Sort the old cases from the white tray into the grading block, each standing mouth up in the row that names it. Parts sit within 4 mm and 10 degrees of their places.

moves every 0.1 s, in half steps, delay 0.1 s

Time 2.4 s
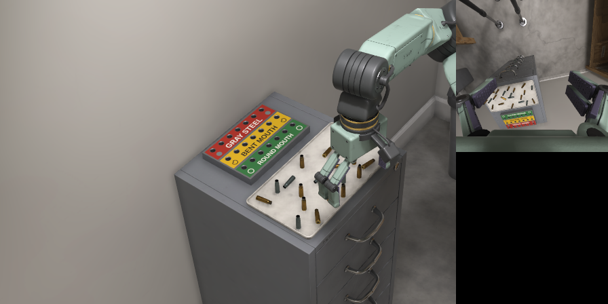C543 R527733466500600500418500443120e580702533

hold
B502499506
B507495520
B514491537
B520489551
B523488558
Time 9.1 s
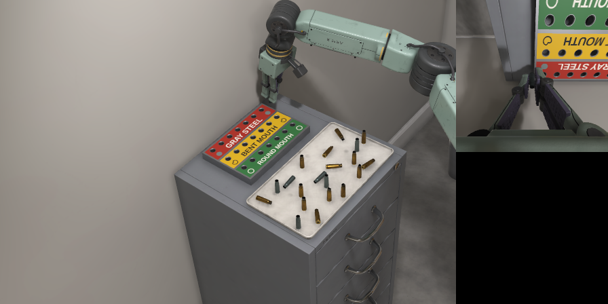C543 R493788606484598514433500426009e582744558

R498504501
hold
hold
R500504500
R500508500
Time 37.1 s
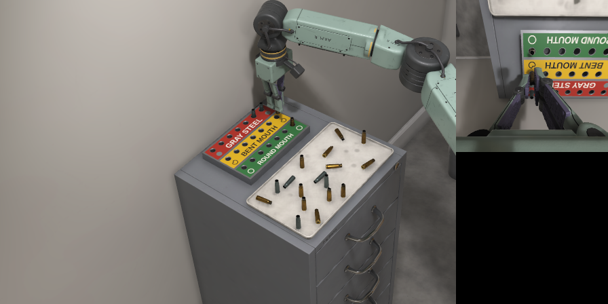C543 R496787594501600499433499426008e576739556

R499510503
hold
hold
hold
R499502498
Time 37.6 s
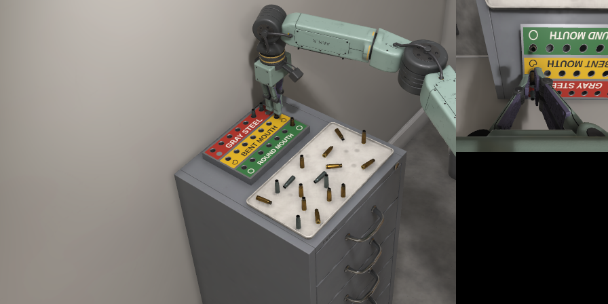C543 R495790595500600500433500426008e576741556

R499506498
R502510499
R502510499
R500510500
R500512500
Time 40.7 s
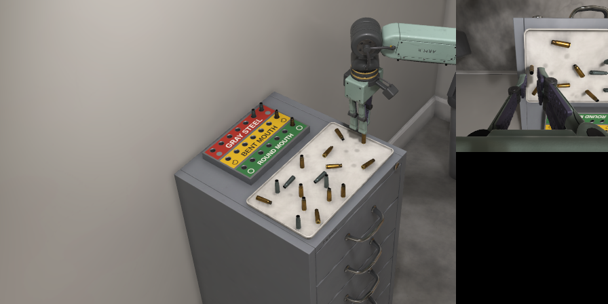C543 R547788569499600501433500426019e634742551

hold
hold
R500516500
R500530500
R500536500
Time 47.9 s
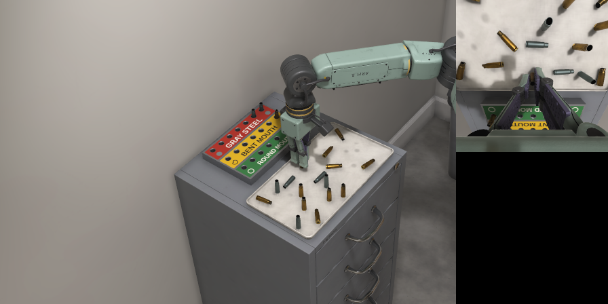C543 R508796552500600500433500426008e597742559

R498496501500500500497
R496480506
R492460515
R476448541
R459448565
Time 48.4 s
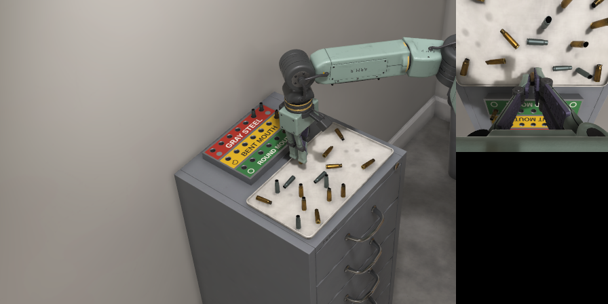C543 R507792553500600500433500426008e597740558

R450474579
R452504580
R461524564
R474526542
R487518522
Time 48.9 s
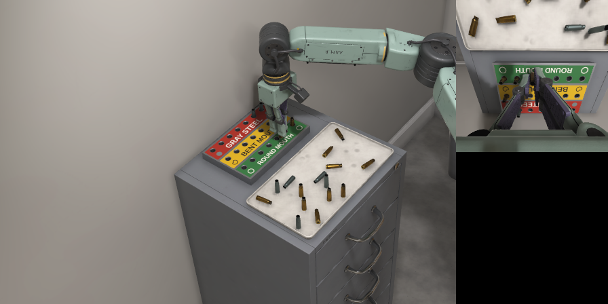C543 R496787571500600499433499426008e584738557

R496510506
hold
hold
hold
R500502500
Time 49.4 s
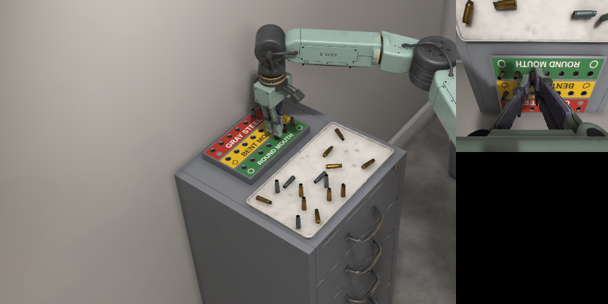C543 R494790574500600500433500426007e582740557

R501506502
R501510502
R500512500
R500512500
R500512500
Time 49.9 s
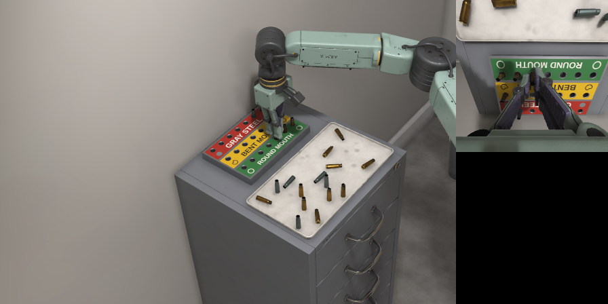C543 R494792574500600500433500426007e582740557

R500512500
R500512500
R500508500
R500504500
R500502500500500500511
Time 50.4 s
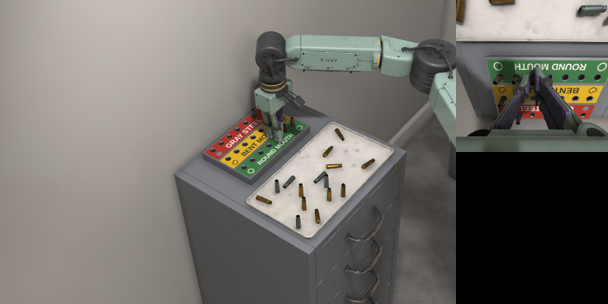C543 R494795574500600500433500426007e582742557

hold
hold
hold
hold
hold
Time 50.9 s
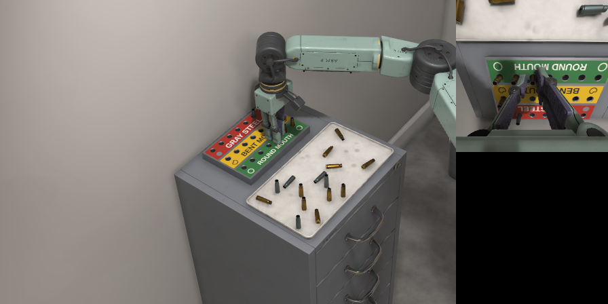C543 R494795574500600500433500426019e582742557

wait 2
R513480476
R526462449
R539464427
R546480412e549498505
R549492406e551502504
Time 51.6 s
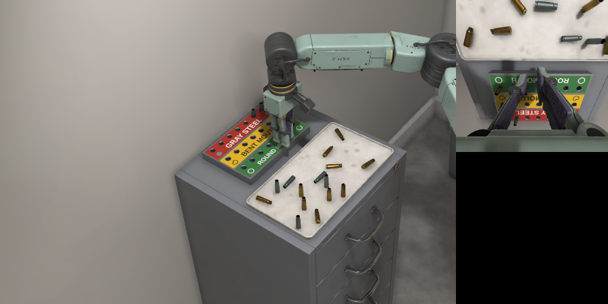C543 R500789562500600500433500426019e588739558

R550498403
R550500403
R551500401
R550500403
R548502409
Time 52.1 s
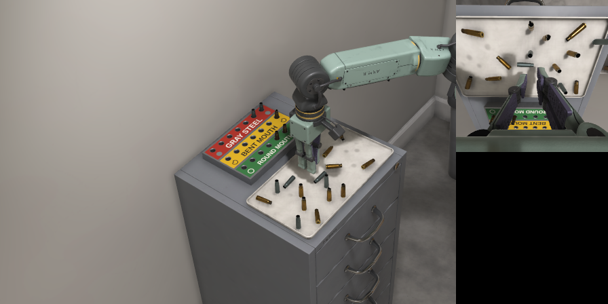C543 R513788537500600501433500426019e600738558

R537502426
R524500450
R513500476
R505500493
hold
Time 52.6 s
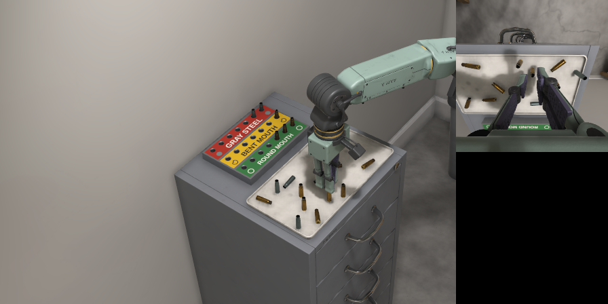C543 R521788523500600500433500426019e604737558

hold
R499514498
R499530498
R499538498
R498534501
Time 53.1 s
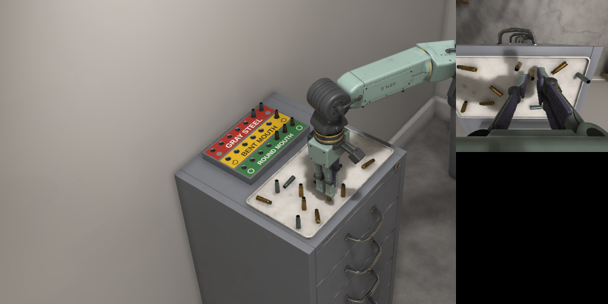C543 R521792523500600500433500426019e603739558

R500520500
R500506500500500500488
hold
R500500500
hold
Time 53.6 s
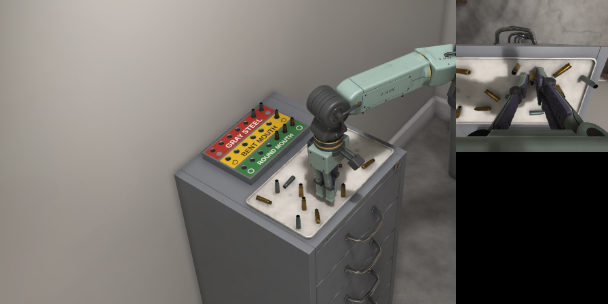C543 R521796523500600500433500426012e603741558

hold
hold
R499498503500500500497
R496480506
R493460517
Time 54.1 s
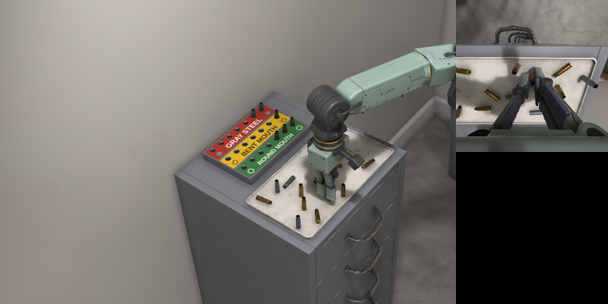C543 R520794523500600500433500426008e603740558

R480444546
R465440573
R456456591
R455480594
R454494597
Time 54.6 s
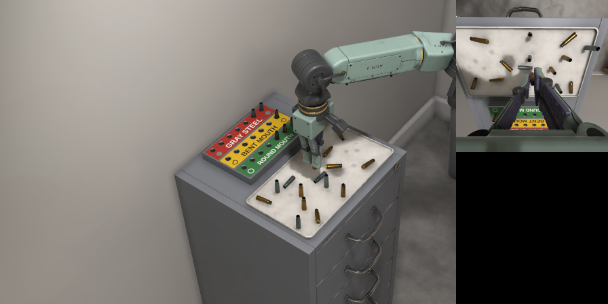C543 R513783540500600499433500426007e601736558

R455500594
R455502594
R455502594
R454504597
R456506596
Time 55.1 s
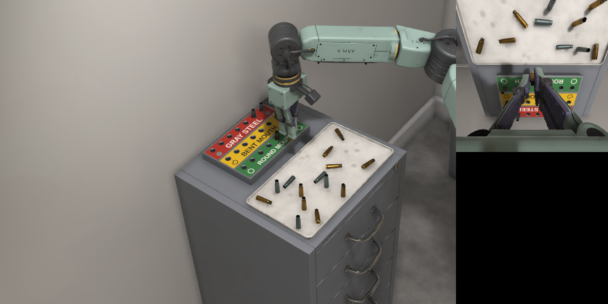C543 R501782565501600499433500426007e590736558

R454520597
R456534591
R464536571
R476528550
R487516524
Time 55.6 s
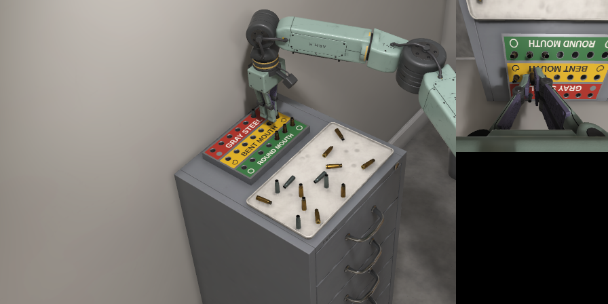C543 R490788587501600499433499426007e575739555

R496510509
hold
hold
hold
R500502500
R500506500
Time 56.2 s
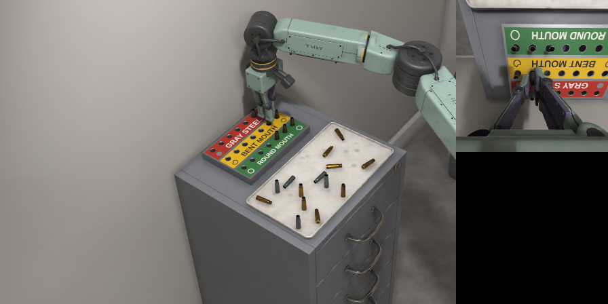C543 R490790589500600500433500426007e572740555

R500510500
R499512498
R501512497
R500514500
R500512500
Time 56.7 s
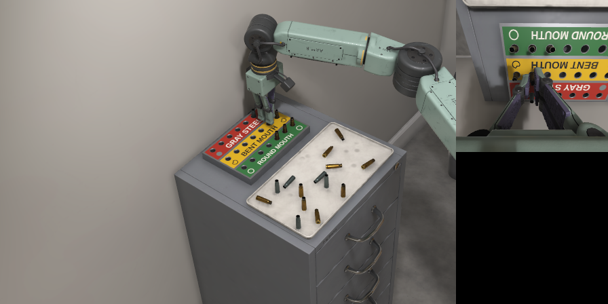C543 R490793589500600500433500426007e573742555

R500510500
R500508500
hold
R500502500500500500511
R500502500
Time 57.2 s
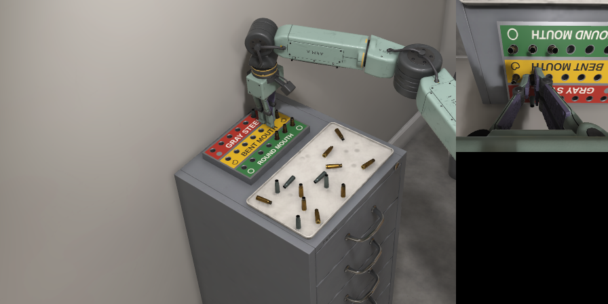C543 R490795589500600500433500426007e573743555

hold
hold
hold
hold
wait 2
R504480491
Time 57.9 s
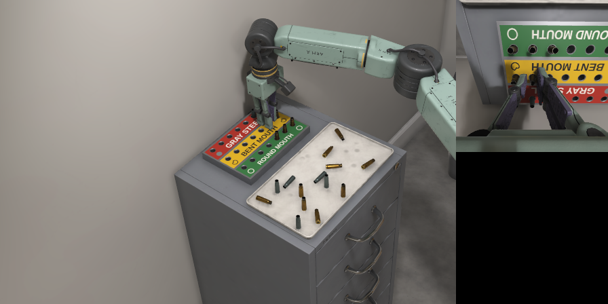C543 R490795589500600500433500426019e573743555

R512460479
R532456448
R553468418
R564484399
R567494393
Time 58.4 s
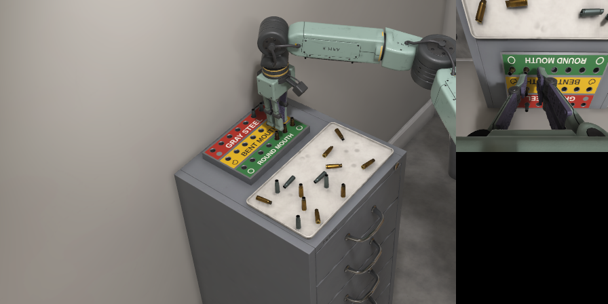C543 R498787576500600501433500426019e583739557

R570500389
R568500390
R566500391497500499500
R566502391
R567502393
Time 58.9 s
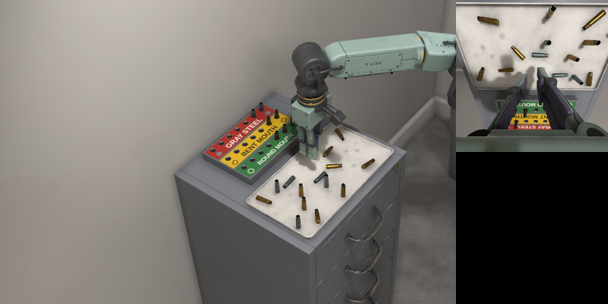C543 R516786546499600501433500426019e603738558

R565502396
R552506416
R534512443
R517510471
hold
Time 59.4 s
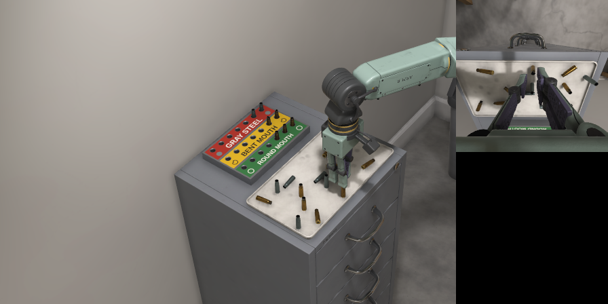C543 R529788525499600501433500426019e613737556

hold
R500500500
R500502500
R500516500
R498528501
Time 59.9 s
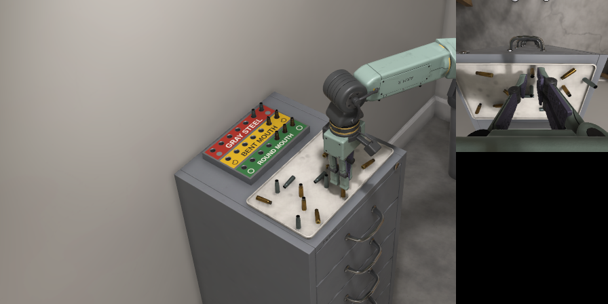C543 R529789525500600500433500426019e613737556

R500534500
R500532500
R500522500
R500508500500500500488
hold
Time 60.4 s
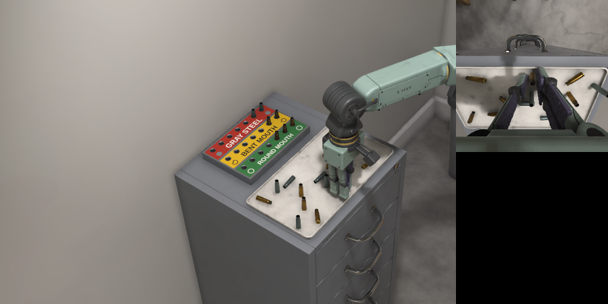C543 R529796525500600500433500426019e613741557

hold
R500500500
hold
hold
R500498500500500500497
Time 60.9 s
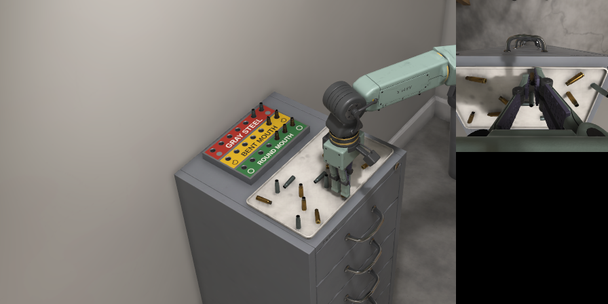C543 R529796525500600500433500426008e613741557

R500480500e500496500
R497460504e497488499
R481444525
R461438551
R439456575
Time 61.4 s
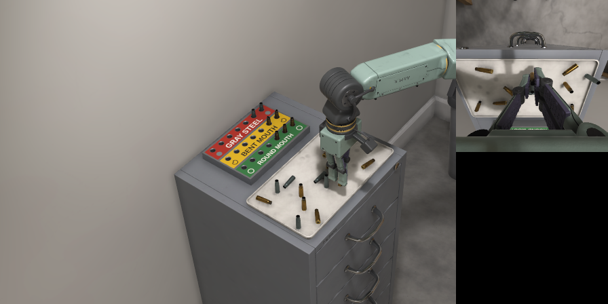C543 R526787528500600500433500426008e612739557

R427480592
R423496601
R423500601
R421502602
R421502602
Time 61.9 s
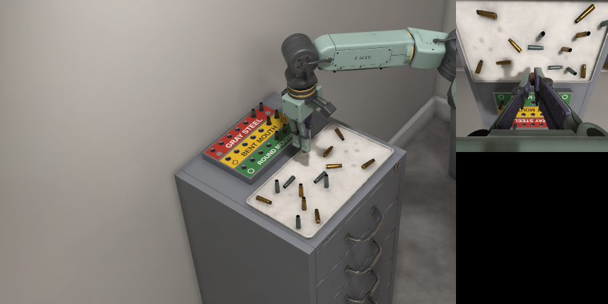C543 R507782553501600499433499426007e598736558

R425502600
R424506598
R430520588
R440534577
R465536546
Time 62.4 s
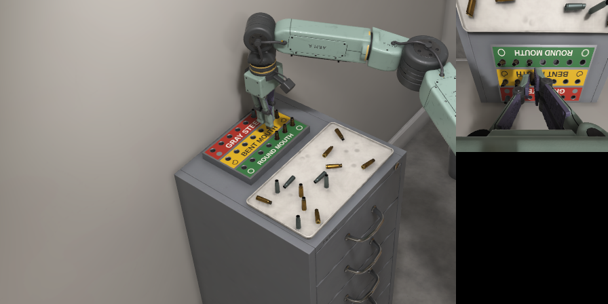C543 R486786580501600498433499426007e571738554

R485528523
R495518507
R498510501
R500504500
hold
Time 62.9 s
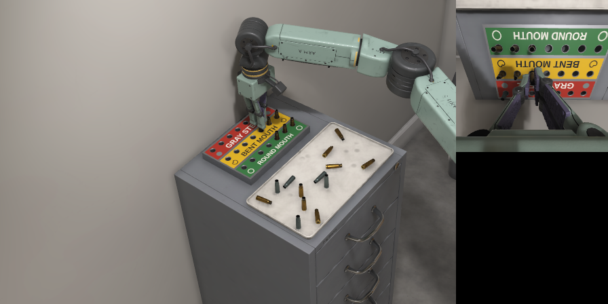C543 R484790583500600500433500426007e569740554

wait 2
R500502500
R500506500
R500510500
R500512500
R500512500
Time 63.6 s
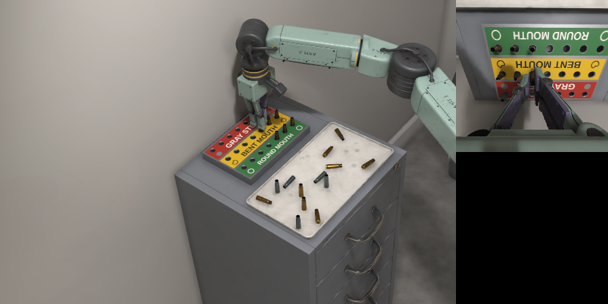C543 R484791583500600500433500426007e569741554

R500512500
R500510500
R500510500
R500510500
hold
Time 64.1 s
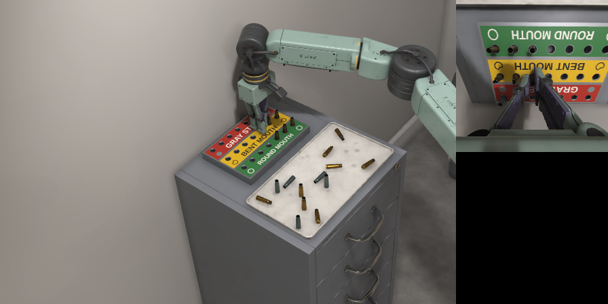C543 R484794583500600500433500426007e569742554

R500502500500500500511
hold
hold
hold
hold
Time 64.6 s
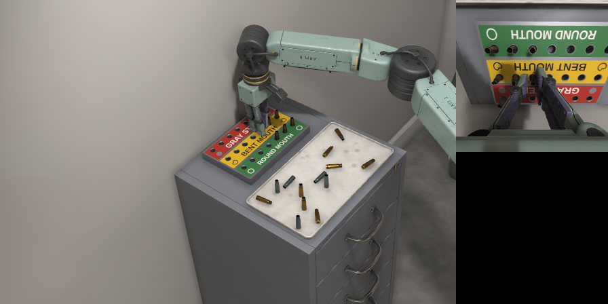C543 R484795583500600500433500426019e570743554

hold
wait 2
R505480493
R515460481501500502500
R538458450505500506500
R560474419508500507500
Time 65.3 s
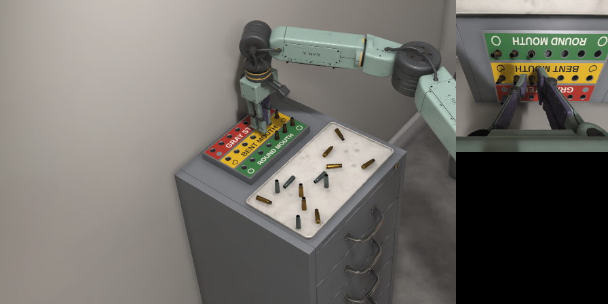C543 R487789580499600501433500426019e572741555

R574488401507500510500
R577496395507500510500
R578500392507500510500
R579500394506500508500e584504498
R578500396506500508500
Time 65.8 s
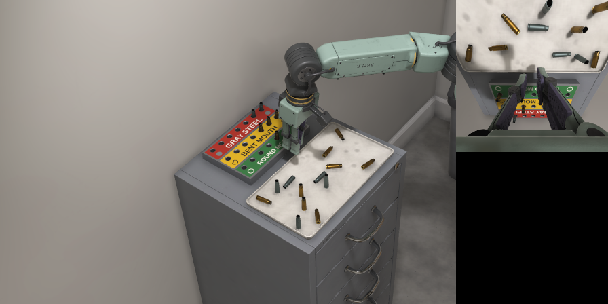C543 R506787553489599510433500426019e600738558

R576502397506500508500
R558502420505500506500
R541502444502500504500
R518500473
R504500491
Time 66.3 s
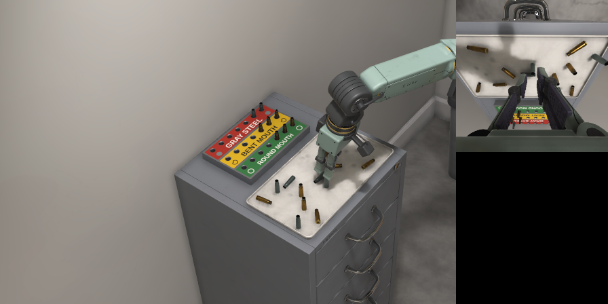C543 R522787532483597516433500426019e615737556

hold
R500500500500500500500
hold
hold
R500518500
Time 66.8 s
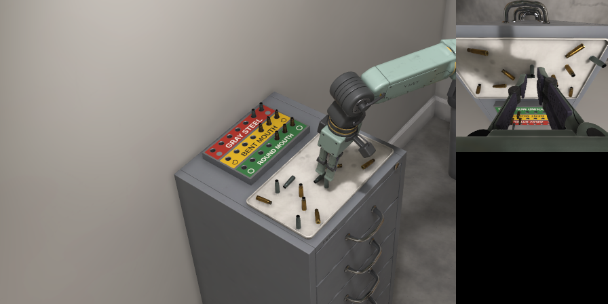C543 R522787532483597515433500426019e616737556

R500534500
R500540500
R500536500
R500522500
R500510500500500500489
